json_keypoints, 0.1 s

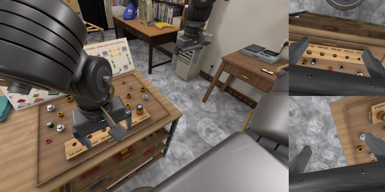R 468 -428 315, 0 0 -100, 0 100 0, 110. L 316 -26 268, 0 0 -100, 0 100 0, 110. Base. Camera 123 -40 594, 63 -33 -71, -46 -89 0
{"right": {"points": [468.1, -428.7, 434.8, 468.0, -493.4, 314.6, 468.1, -363.4, 315.0]}, "left": {"points": [316.4, -25.9, 387.9, 316.1, 39.5, 268.1, 316.2, -90.5, 267.7]}, "base": [0.0, 0.0, 0.000]}

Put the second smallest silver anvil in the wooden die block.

{"right": {"points": [468.3, -426.4, 435.5, 468.3, -491.5, 315.5, 468.3, -361.5, 315.5]}, "left": {"points": [315.9, -24.2, 388.1, 315.8, 40.9, 268.2, 315.9, -89.1, 268.1]}, "base": [4.0, 0.0, -0.011]}
